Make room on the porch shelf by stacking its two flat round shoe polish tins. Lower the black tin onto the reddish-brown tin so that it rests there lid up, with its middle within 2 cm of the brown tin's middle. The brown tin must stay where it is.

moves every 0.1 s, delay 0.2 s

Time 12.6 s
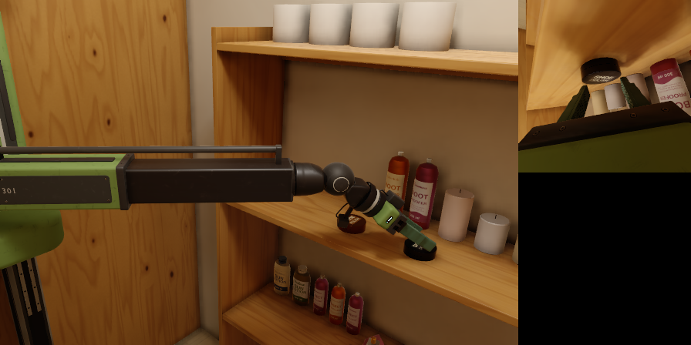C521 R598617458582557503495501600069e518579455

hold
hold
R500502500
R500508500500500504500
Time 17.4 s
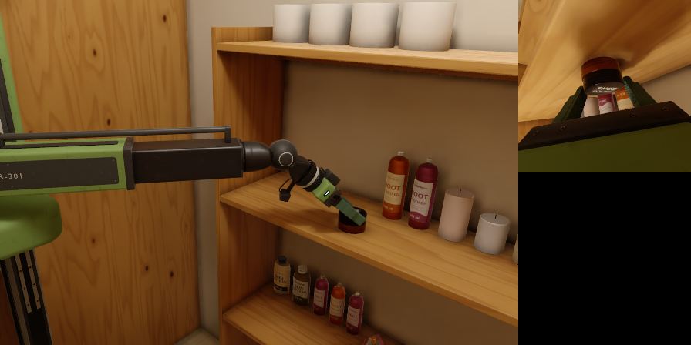C521 R565617490575565514482500598073e490574476

hold
hold
hold
R499500499
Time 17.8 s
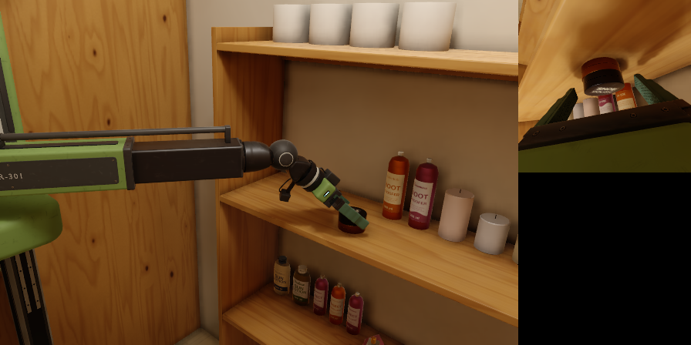C521 R565618490574565514482500598110e490574476

R493496498500500498500
R485492497501500496500
R473487495501500493500
R463483493502500491500
R456482491502500490500
R454483490502500491500
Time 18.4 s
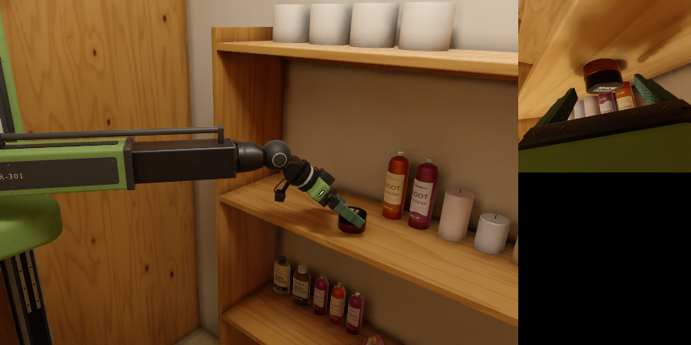C521 R559615489578562514482500598110e481574474

R458487491501500493500
R466492493
R478496496
hold
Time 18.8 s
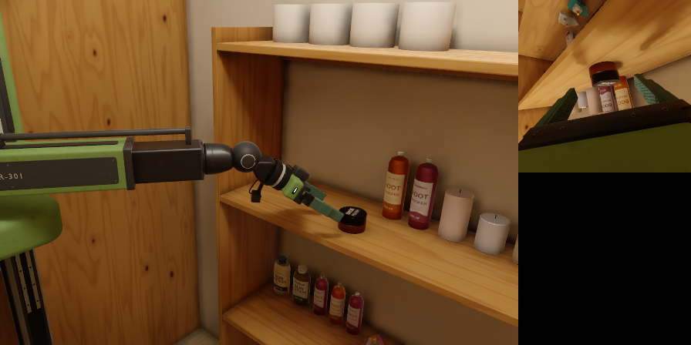C521 R545610486583554515482500598110e463574471

hold
hold
hold
hold
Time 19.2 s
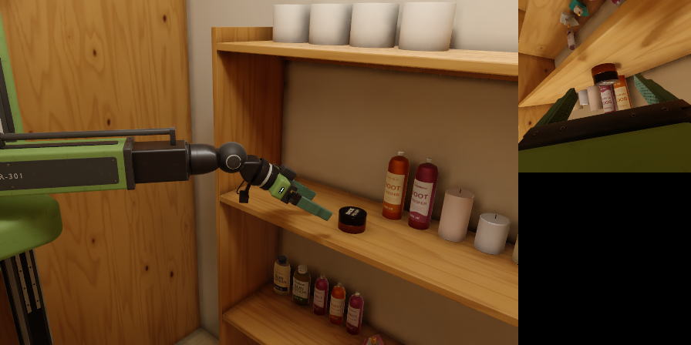C521 R541609485583553515482500598110e460574470

hold
hold
hold
hold
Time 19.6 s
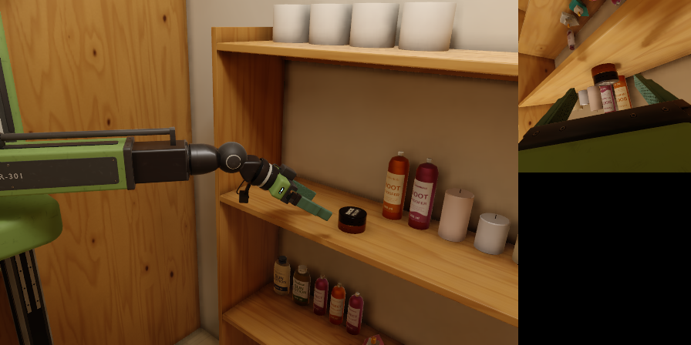C521 R541609485583553515482500598110e460574470

hold
hold
